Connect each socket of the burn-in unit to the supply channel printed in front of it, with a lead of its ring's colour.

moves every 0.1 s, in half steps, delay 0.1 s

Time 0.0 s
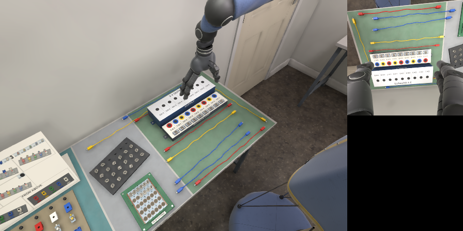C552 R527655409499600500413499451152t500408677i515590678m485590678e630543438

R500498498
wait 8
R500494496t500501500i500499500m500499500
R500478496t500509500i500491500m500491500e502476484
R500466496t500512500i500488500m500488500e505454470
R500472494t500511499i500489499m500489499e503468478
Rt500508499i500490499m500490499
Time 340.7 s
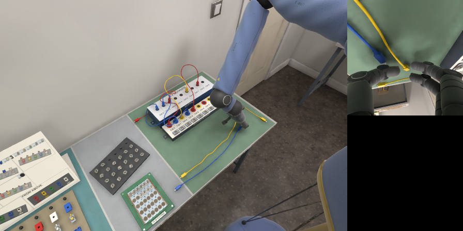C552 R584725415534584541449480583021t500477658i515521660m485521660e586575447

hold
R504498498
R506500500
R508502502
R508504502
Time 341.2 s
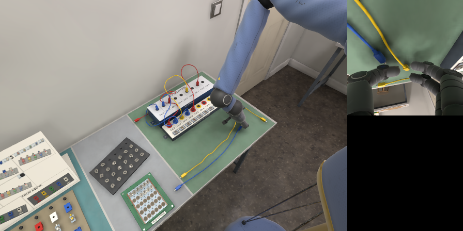C552 R585725416534585541449480584021t500477658i515521660m485521660e587575447

R508504504e524508505
R508504504e532512507
R508504504e530510507
R508504502
R508502502
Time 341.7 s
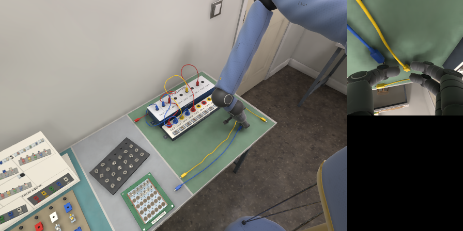C552 R587727417534585541449480584021t500477658i515521660m485521660e592577448

hold
R502498500
R502498498
hold
hold
hold
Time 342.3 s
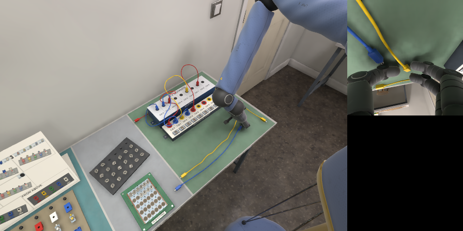C552 R587728418534585541449480584021t500477658i515521660m485521660e593577448

Rt500501499i500498499m500499499
R502496500t500505498i500495498m500496498
Rt500502499i500498499m500498499
Rt500506498i500496498m500495499
Rt500500502i500500501m500500502
Rt500501500i500498500m500499500
Rt500498502i500501501m500501501
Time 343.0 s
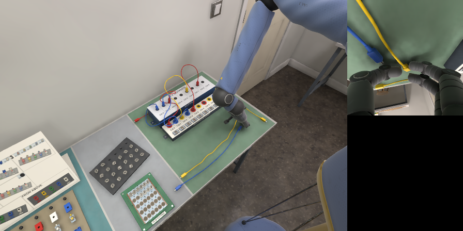C552 R588728418534585541449480584013t500482658i515517659m485517659e593577448

hold
Rt500504501i500496501m500496501
hold
Rt500505500m500495500
Rt500504500i500495500m500495500
Rt500499500i500500499m500495500
Ri500500499m500495500
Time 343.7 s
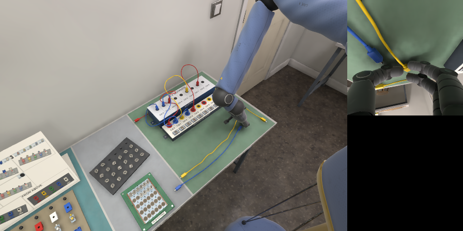C552 R588728418534585541449480584006t500485659i515515661m485513660e593577448

Rt500503498i500496498m500498499
Rt500512493i500489495m500493495
Rt500519488i500484491m500488491
Rt500520486i500481489m500487491
Rt500519487i500479488m500491495
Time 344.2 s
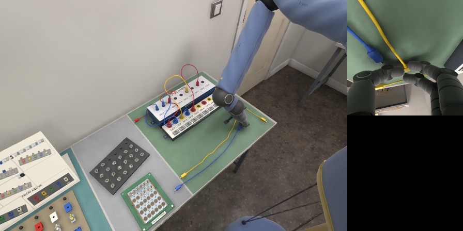C552 R588728418534585541449480584000t500487658i515515661m485504656e593577448

Rt500519487i500477487
Rm500493497
Rt500519487i500476487
hold
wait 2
R500500498t500520486i500475486m500492495
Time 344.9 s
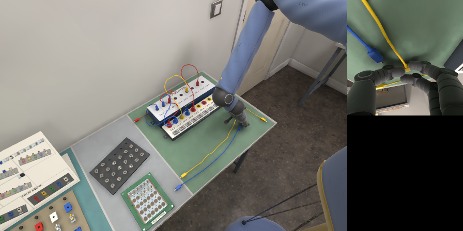C552 R588728418534585541449480584000t500488659i515516662m485500655e593577448

hold
hold
Ri500474485
hold
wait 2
Rt500519487i500473484
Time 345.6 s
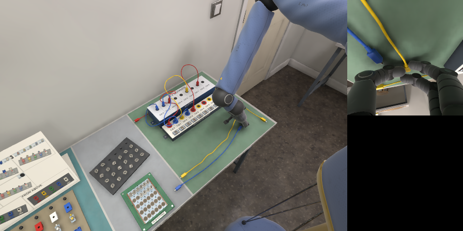C552 R587728418534585541449480584000t500489659i515517663m485500656e593577448

hold
hold
hold
R502472498
R500442498500500502500
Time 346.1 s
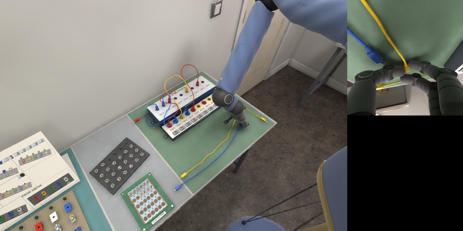C552 R587728418534585541449480584000t500489659i515516663m485499656e593577448

R494418498502506512500
R488406500507514524500
R480418503507522538500
R472440503507528548500
R466458505506532554500i500473483
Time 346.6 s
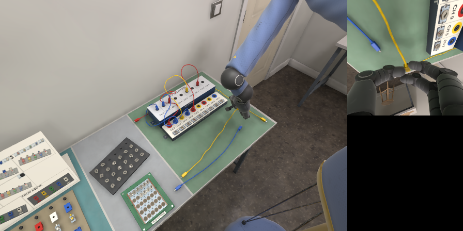C552 R583707419519589540466468588000t500489659i515516663m485499656e616568452

R458468507504532556500
R456476507500532554500
R456480507494532552500
R456482507492530552500
R456484507490528552500
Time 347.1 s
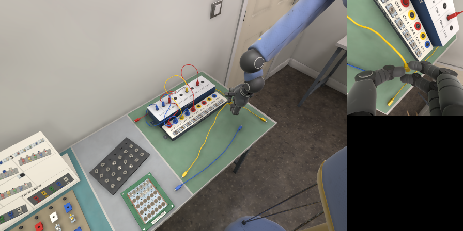C552 R571701421488591539512463592000t500489659i515516663m485499656e652565449

R454486509486528552500
R452488513480530555500
R450494515476532559500e615514451
R450500515472530559500t500519488i500472482e581510464
R453508519470528557500e522492489
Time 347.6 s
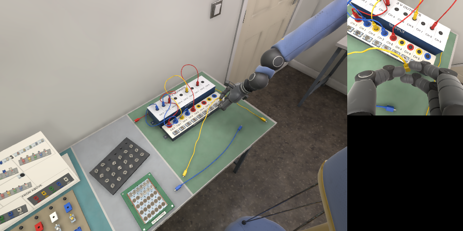C552 R557699425456584532551494586000t500489659i515516663m485499656e682566440

R455520519473522549500e461478519
R458536517483512531500e413480539
R462546515492506516500e395494541
R472542509e409502533
R484528502e439504520
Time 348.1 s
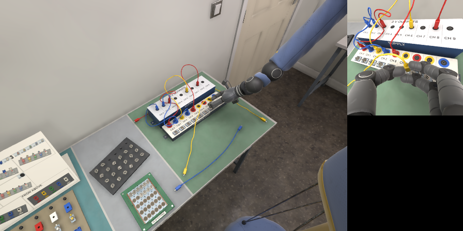C552 R546708430437573526560524576000t500489659i515516663m485500656e669563445

R496510498500500502500e470504509
hold
hold
hold
hold
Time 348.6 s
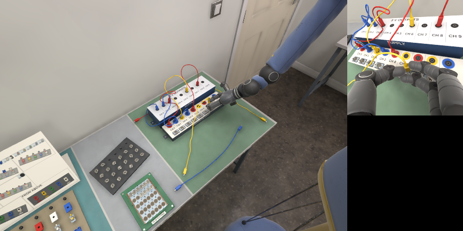C552 R544711430436572526559525576000t500489659i515516663m485500656e662564447

hold
R484496506
R468494515i500471481m500492494
R457498519502500498500e466502511
R453502519504500498500e454506513
